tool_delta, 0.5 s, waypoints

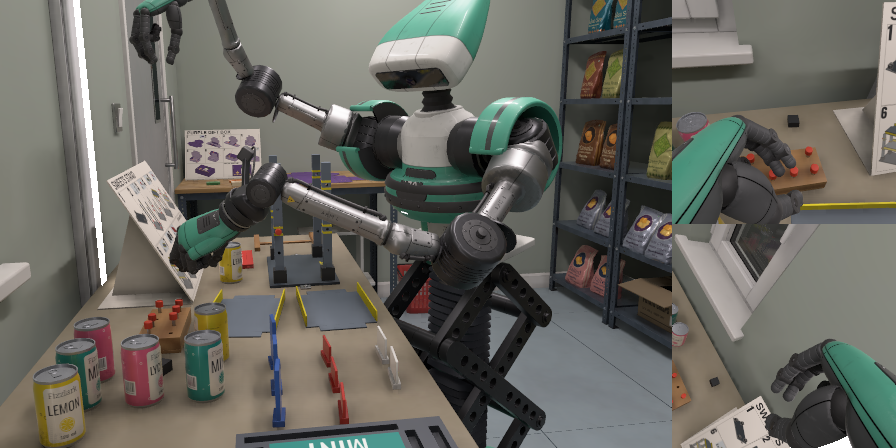R -334 -91 1176, -1 100 0, -79 -1 -61, 20, tips 15 29 125, 24 64 125, 6 64 125, -10 40 66, -21 39 59. L -239 270 1002, -14 79 59, 97 -2 25, 22, tips 15 -28 125, 23 -65 125, 6 -65 126, -10 -40 66, -22 -39 60. Base. Camera 1229, 0 20 98, 100 2 0

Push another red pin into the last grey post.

R500500500500500500499t500500500i500500500m500499500r500500500l500500500 L500461546490443534501t500500500i500500500m500500500r500500500l500500500 B500500500
